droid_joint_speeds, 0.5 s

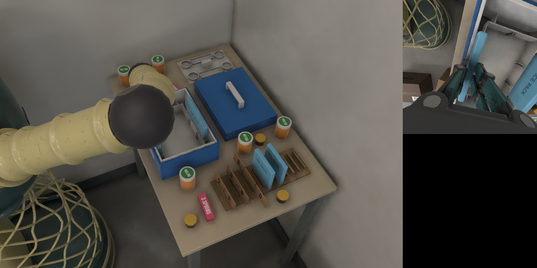R joints 132 36 40 131 -75 -54 -9, 549 -139 126, 0 0 -100, 99 -11 0, 16. Torso joints 596. Base. Camera 278 -939 1161, 31 52 -79, 86 -51 0

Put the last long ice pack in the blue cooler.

[-0.01, -0.01, 0.00, -0.01, 0.01, 0.00, 0.00, 0.77, 0.000, 0.000, 0.000, 0.000]
